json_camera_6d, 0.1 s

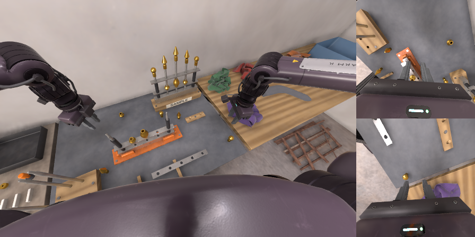R 274 -1 598, 0 55 83, -10 -83 55, 36. L -362 21 512, 0 55 84, 17 -82 54, 27. Base. Camera 1519, 0 -55 -83
{"right": {"position": [0.274, -0.001, 0.598], "rotation": [-0.995, 0.086, -0.055, -0.102, -0.830, 0.548], "gripper": 0.036}, "left": {"position": [-0.362, 0.021, 0.512], "rotation": [-0.985, -0.142, 0.096, 0.171, -0.823, 0.541], "gripper": 0.027}, "base": [0.000, 0.000, 0.000]}

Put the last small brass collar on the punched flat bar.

{"right": {"position": [0.274, -0.001, 0.598], "rotation": [-0.995, 0.086, -0.056, -0.102, -0.830, 0.548], "gripper": 0.036}, "left": {"position": [-0.364, 0.013, 0.540], "rotation": [-0.995, -0.085, 0.058, 0.103, -0.830, 0.548], "gripper": 0.056}, "base": [0.000, 0.000, 0.000]}
